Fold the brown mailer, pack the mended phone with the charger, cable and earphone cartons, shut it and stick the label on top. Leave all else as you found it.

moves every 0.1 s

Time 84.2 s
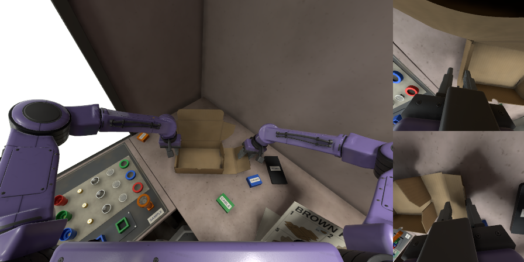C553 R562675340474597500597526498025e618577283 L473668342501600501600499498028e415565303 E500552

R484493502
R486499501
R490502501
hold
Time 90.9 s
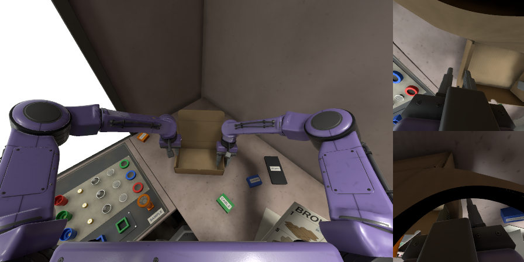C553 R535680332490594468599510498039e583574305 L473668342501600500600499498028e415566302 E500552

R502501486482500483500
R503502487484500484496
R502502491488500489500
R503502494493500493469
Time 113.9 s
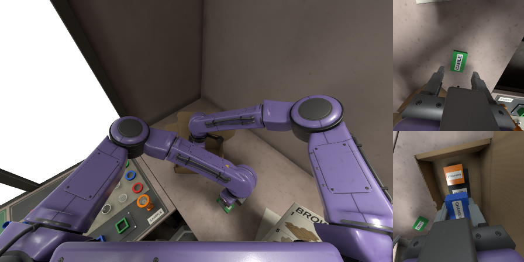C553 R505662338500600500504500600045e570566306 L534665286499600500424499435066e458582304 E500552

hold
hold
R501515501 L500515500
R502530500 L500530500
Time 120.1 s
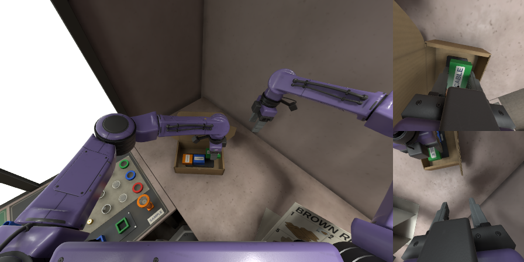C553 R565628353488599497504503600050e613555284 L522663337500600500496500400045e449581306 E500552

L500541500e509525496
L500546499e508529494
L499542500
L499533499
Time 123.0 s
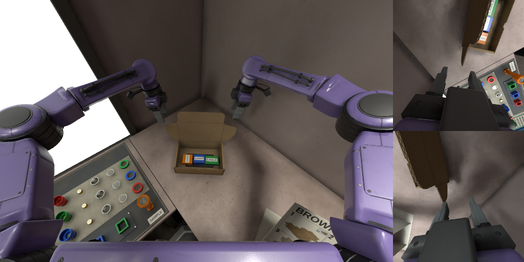C553 R547626372488599497502503600050e591558299 L463627366511599496498496400052e409566299 E500552

R493499506 L497498535
L499499519
L500500507500500500500
hold
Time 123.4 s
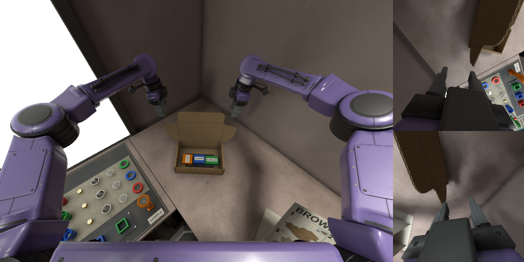C553 R545626373488599497502503600050e588558300 L462626375512599496498496400052e416568302 E500552

L500500501
hold
hold
B499500500
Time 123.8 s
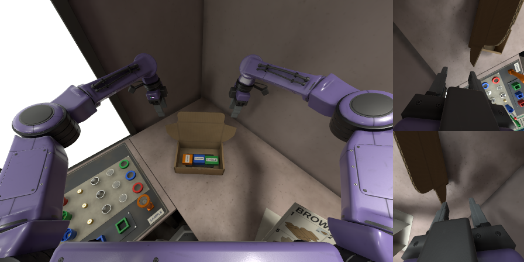C553 R545626373488599497502503600050e588558300 L462626375512599496498496400052e417568303 E500552

B490500497
B477500494
B467500497
B467499504
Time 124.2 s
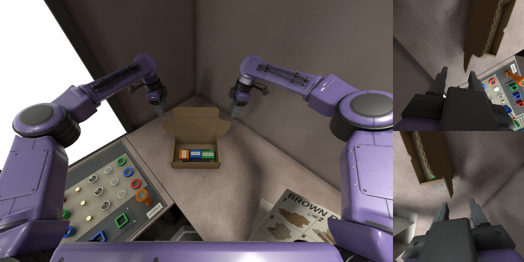C553 R545627373488599497502503600050e587558302 L462627375512599496498496400052e416568304 E500552

B478499506
hold
R498505508
hold
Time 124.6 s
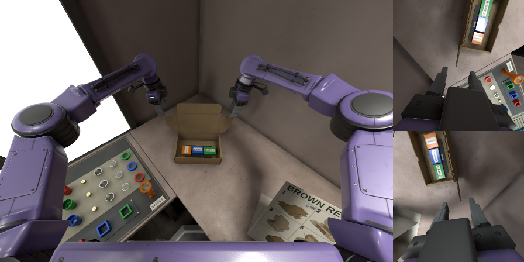C553 R545627373488599497502503600050e589558299 L462627375512599496498496400052e417568301 E500552

L503501501500500500500
hold
hold
hold
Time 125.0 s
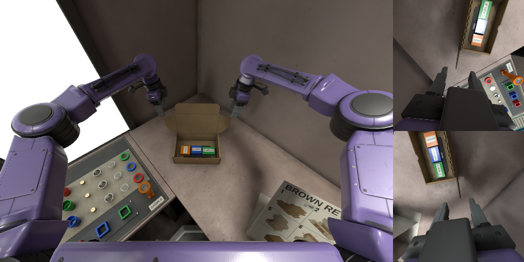C553 R545626374488599498502503600050e588558302 L462626375512599497498497400052e416568304 E500552

hold
hold
hold
hold
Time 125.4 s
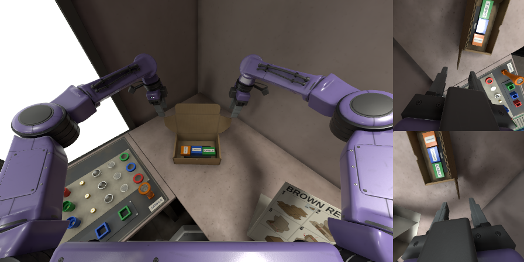C553 R545626373488599497502503600050e588558300 L462626375512599496498497400052e416568302 E500552

hold
hold
R497512499500503500500 L501512500 B500500500
R494523497500505500500 L503524499500499500494
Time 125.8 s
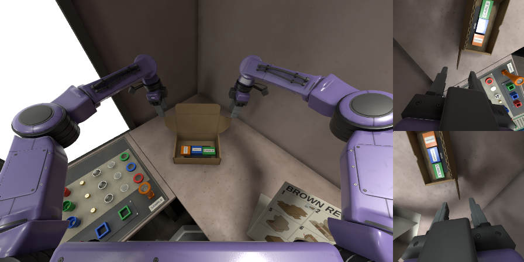C553 R545628373488599497503503600050e588558300 L462628375512599496498497400051e416569302 E500552

R493533496500505500500 L504533498
R493536497500504500493 L505536498501499500496
R495533498500502500500 L504533498
R496526499 L503526499
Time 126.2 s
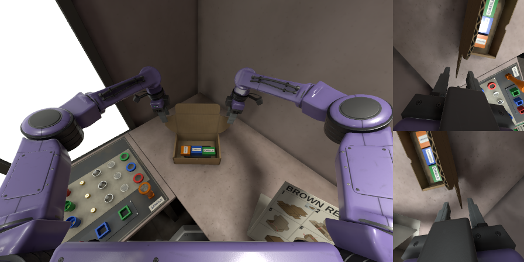C553 R543638372488599498507503600043e587562301 L464638374512599497499497400042e417572303 E500552

R498516499 L502517499
L501508499
R500503500
R500501500501500500497
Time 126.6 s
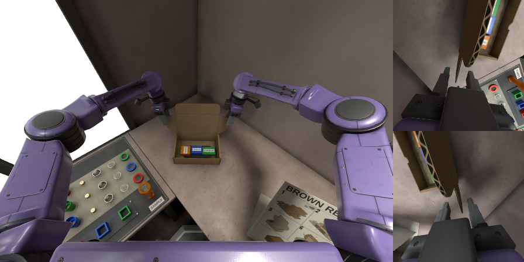C553 R542641372488599498508503600043e587563302 L464642374512599497499497400042e417574303 E500552

hold
R500500500500500500500
hold
R500499500500500500460 L500499500500500500460
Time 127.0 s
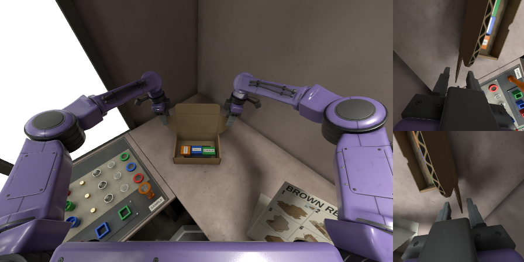C553 R542642372488599498508503600026e587563302 L464642374512599497499497400037e417574303 E500552

L500500500500500500460
L500500500500500500479
hold
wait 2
R499500495501506500500 L500500497501496500500e494503499
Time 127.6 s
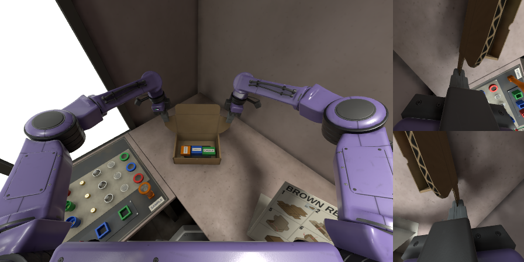C553 R542642372488599498508503600002e587563302 L464642374512599497499498400002e417574303 E500552

R499500491503512500500e513492494 L500500494501491500500e491500495
R498500487505518500500 L501500492502487500500
R498500485505522500500 L501500491502485500500
R497501485506523501500 L501500489503483500500
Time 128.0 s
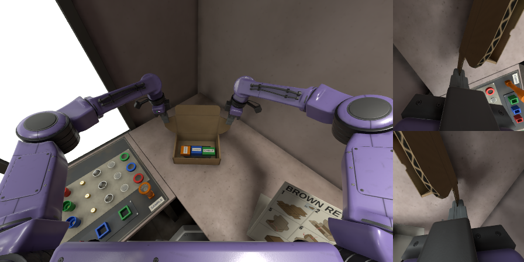C553 R542642369488599504523499597002e591560300 L464642372512599501510500401002e413574302 E500552

R496501485506524501500 L502500487504480500500
R495502486506524502500 L502501485504477499500
R495502486506525502500 L503501484504476499500e483493491
R494503486506525502500 L504501485504475498500e486491492
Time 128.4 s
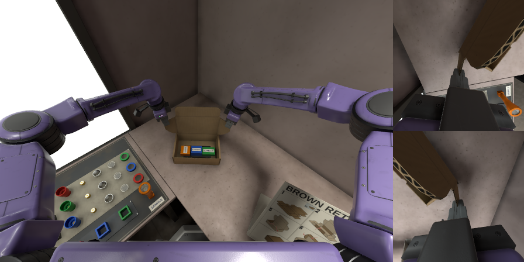C553 R541642365489599513548493587002e594554297 L465642368512599510533506406002e407571299 E500552

R494503487506524503500 L505502486504475498500e488491492
R493503487506524503500 L505502486504476498500e490491493
R493504488506524503500 L506502486504476497500e492491494
R492504488506524504500 L506502486504476497500e493493495
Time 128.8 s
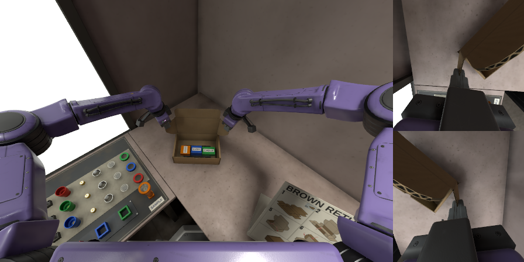C553 R539642361491597522570490571002e593547295 L466642364511598519557510418002e403568296 E500552

R492504489506524504500e488482497 L507503487504476497500
R492504489506524504500 L507503487504476496500
R492505490506524504500 L508503488504476496500
R491505490506523505500 L508504488504476495500
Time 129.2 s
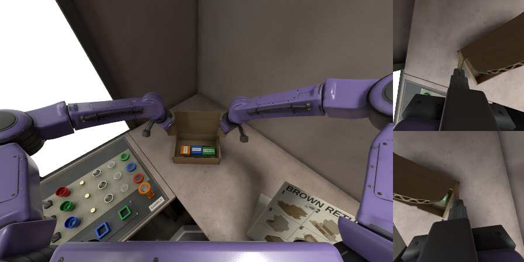C553 R536644357494595530586490549002e588541294 L468644360508596528577512437002e401566295 E500552

R491505491506523505500 L509503489504476495500
R491505492505523506500e472484499 L509504490504476495500
R491505493505523506500e471486499 L509504491504476494500
R490505493505523506500e470488499 L510504492504477494500
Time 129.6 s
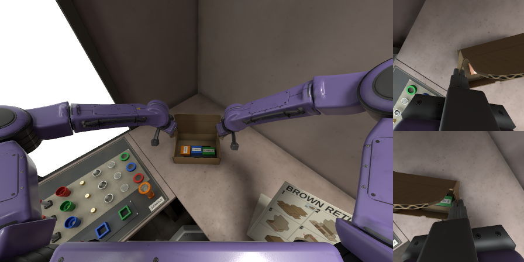C553 R534645355496593537596492528002e580536293 L470645357506594534589510457002e402563295 E500552

R490505494506523507500e468489499 L510504492504477493500
R490505495506524507500e469491499 L510504492504477493500
R491506495507522507500 L510504493504477492500
R494510492512516505500 L510504494504477492500e508502505
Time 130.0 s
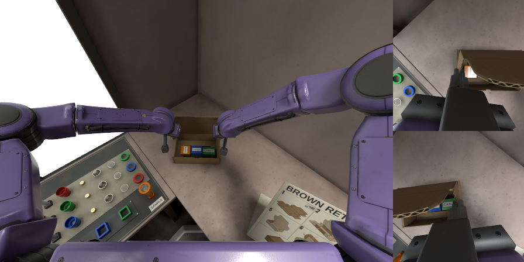C553 R531646353501590544600499500002e570532293 L474646355502591542599505484002e404562296 E500552

R498515488517509503500 L510505494505478492500e508503505
R499520485522504501500e488515511 L507508491510484494500e504506504
R499524484523501501500e502530520 L503513488516490496500
R499527485523501501500e508543526 L501517486520495497500
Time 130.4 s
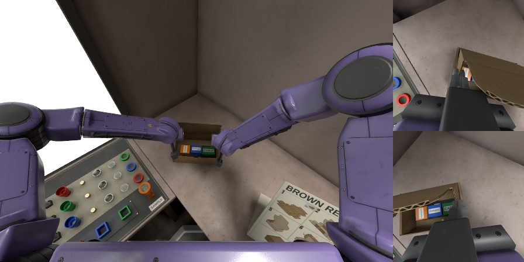C553 R530649350503580560600502493002e566535295 L476648353500587550600499502002e406564298 E500552

R498528487523500501500e513554528 L499519485522498498500
R499528489523498499500e522568527 L499521486523499499500
R500527491522496497500e531577523 L499521487524500499500
R502520494515497497500e529562514 L499522489524502501500
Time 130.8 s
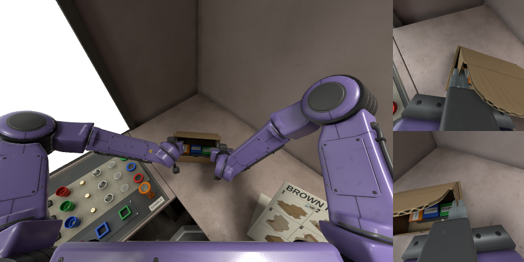C553 R530658345502557582600503496002e571554303 L476655348500569572600496503002e406572298 E500552

R502512497508498498500e520539506 L499521490524503503500
R502506498 L499516492517504503500
L499508496511502502516
hold
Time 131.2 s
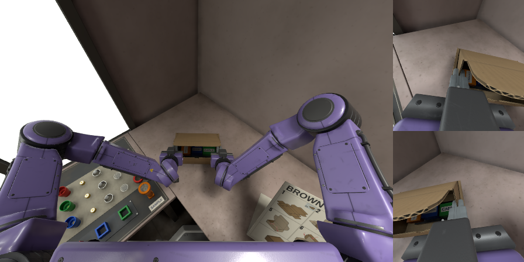C553 R530660344502551586600501497002e576563305 L475660345501554584600498500002e408580299 E500552

hold
hold
hold
hold
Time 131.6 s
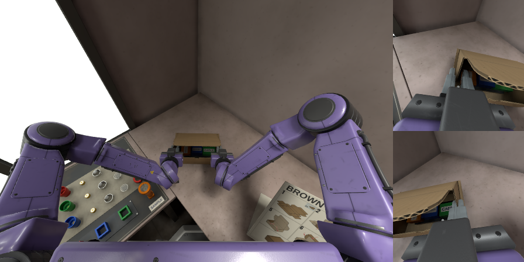C553 R530660344501551586600501498002e576563305 L475661345501552586600499500018e408581299 E500552

L500499497
L500496493
L499491485
L494486478
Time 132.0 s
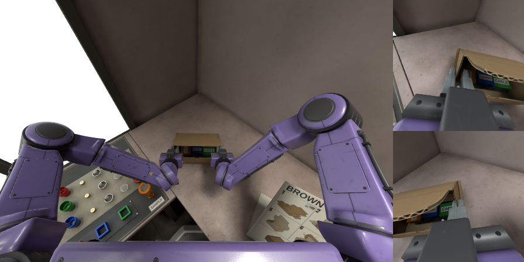C553 R530660344501551586600501498002e576563305 L475659343501552586600499500018e408581299 E500552

L475487479
L455490486499500500500
L451493497493500501500
L458493506486501501500
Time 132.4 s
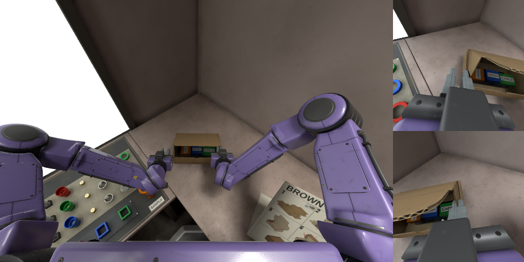C553 R530660344501551586600501498002e576563305 L463656339501555584600499499018e398576293 E500552

L470490512480501501500
R501501500 L479487514476501501503
L486483514475501500500
L491481514475501498506e501455488
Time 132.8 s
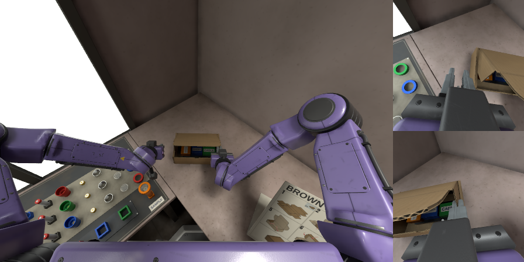C553 R530660344501551586600501498002e576563305 L456652343501574567600500498027e392562287 E500552

L496478513475501497500e507457491
L500476513476501496505
L504477512476501496500
L508478512476501496505
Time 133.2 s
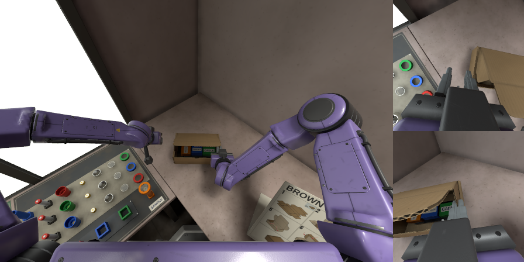C553 R530660344501551586600501498002e576563305 L455646347504589546600496498037e394550284 E500552

L514482513477501494500
L520485513478502491514
L529490514480503487500
L536496514481504484520
